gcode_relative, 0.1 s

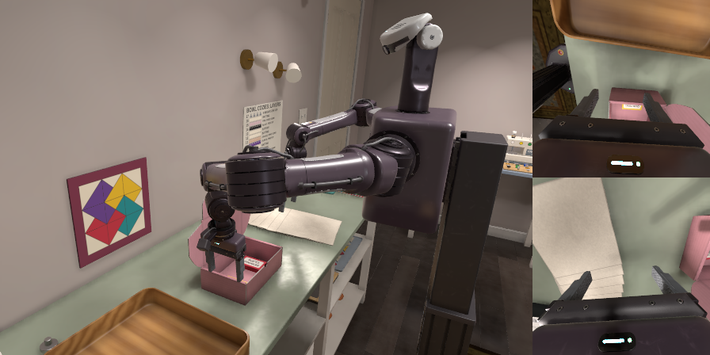R 504 -248 968, 9 1 -100, -1 100 1, 110. L 456 264 964, 0 -13 -99, 100 0 0, 81. Base. Camera -10 960 1517, 43 -84 -32, -88 -46 4

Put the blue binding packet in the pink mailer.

T1 G91 G1 X7.1 Y-28.0 Z-2.1 A0.0 B0.1 C0.6 S109.9
